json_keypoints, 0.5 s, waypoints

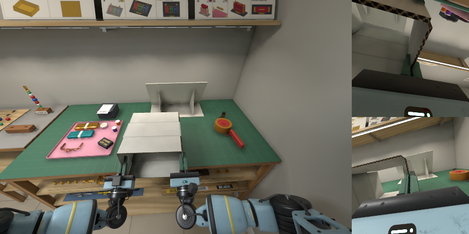R 470 -53 145, 95 0 32, 0 -100 0, 3. L 492 211 106, 95 0 32, 0 100 -1, 3. Base. Camera 137 -5 624, 78 -4 -62, -6 -100 0
{"right": {"points": [356.3, -52.9, 106.7, 469.9, -41.3, 145.4, 469.8, -64.2, 145.5]}, "left": {"points": [378.8, 211.7, 67.6, 492.4, 223.0, 106.3, 492.3, 199.7, 106.4]}, "base": [0.0, 0.0, 0.000]}

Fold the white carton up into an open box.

{"right": {"points": [358.4, -61.1, 134.9, 473.5, -51.1, 169.0, 473.4, -71.5, 169.0]}, "left": {"points": [379.4, 203.9, 95.0, 494.3, 213.5, 129.9, 494.1, 193.5, 130.1]}, "base": [0.1, 0.1, 0.000]}
